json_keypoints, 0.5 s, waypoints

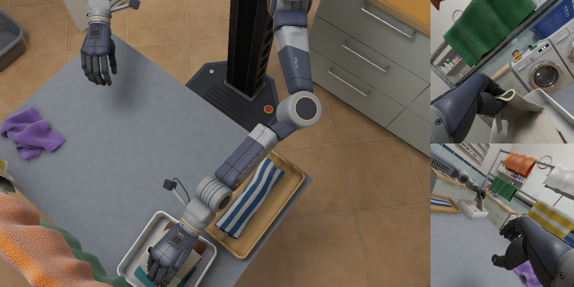R 495 -93 192, 35 38 -86, 73 46 50, 50, tips 15 14 124, 21 80 125, 4 79 126, -13 80 122, -28 82 109. L 810 344 144, 58 0 -81, -81 1 -58, 0, tips 12 -44 123, 22 -56 127, 4 -63 126, -13 -68 121, -28 -75 109. Base. Camera 766 494 1099, -30 -23 -93, -61 79 0
{"right": {"points": [453.0, -138.8, 295.0, 469.3, -109.5, 174.6, 520.9, -77.5, 209.8], "thumb": [15.2, 14.4, 124.4], "index": [20.8, 79.6, 125.4], "middle": [4.0, 79.5, 125.6], "ring": [-12.7, 79.9, 121.9], "little": [-27.7, 81.7, 108.9]}, "left": {"points": [740.5, 344.1, 241.7, 802.2, 344.4, 138.3, 818.5, 344.2, 149.9], "thumb": [12.3, -44.5, 123.0], "index": [22.2, -55.6, 127.2], "middle": [4.1, -62.8, 126.3], "ring": [-12.8, -67.9, 121.4], "little": [-27.5, -74.8, 108.8]}, "base": [0.0, 0.0, 0.000]}

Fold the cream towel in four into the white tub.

{"right": {"points": [452.9, -138.9, 295.0, 469.2, -109.7, 174.5, 520.9, -77.6, 209.8], "thumb": [14.9, 14.2, 124.8], "index": [20.7, 79.5, 125.5], "middle": [4.0, 79.4, 125.6], "ring": [-12.6, 79.9, 121.8], "little": [-28.0, 81.6, 109.3]}, "left": {"points": [721.3, 343.8, 233.8, 779.9, 344.0, 128.6, 796.5, 343.9, 139.7], "thumb": [19.9, -75.6, 104.9], "index": [18.9, -30.3, 115.9], "middle": [4.2, -61.0, 125.6], "ring": [-12.8, -68.0, 121.4]}, "base": [-0.1, 0.2, 0.000]}
